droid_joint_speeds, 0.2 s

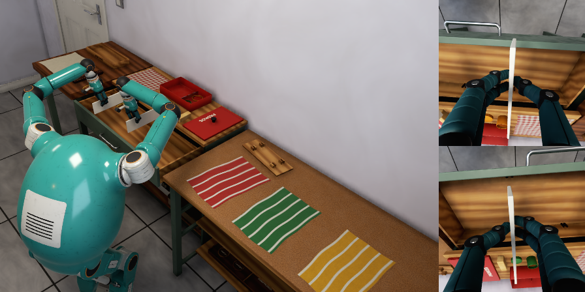R joints 125 28 -71 80 85 -98 13, 539 58 931, 20 -7 -98, 43 90 2, 0, tips 0 -8 145, 12 8 146, -12 8 146. L joints 100 75 -53 83 92 -92 -83, 614 311 928, 16 -12 -98, 42 91 -4, 0, tips 0 8 145, 12 -8 147, -12 -8 146. Torso joints 367. Base. Camera -889 -903 2082, 75 26 -61, 37 -93 5

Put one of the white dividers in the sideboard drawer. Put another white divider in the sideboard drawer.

[-0.17, 0.00, -0.04, 0.09, -0.11, 0.14, 0.03, 1.00, 0.000, 0.000, 0.000, 0.000, 0.000, 0.000, 0.000, 0.000, 0.000, -0.02, -0.37, -0.06, -0.50, -0.16, 0.17, -0.16, 1.00, 0.000, 0.000, 0.000, 0.000, 0.000, 0.000, 0.000, 0.000, 0.000, 0.000, 0.000, 0.000, 0.00]
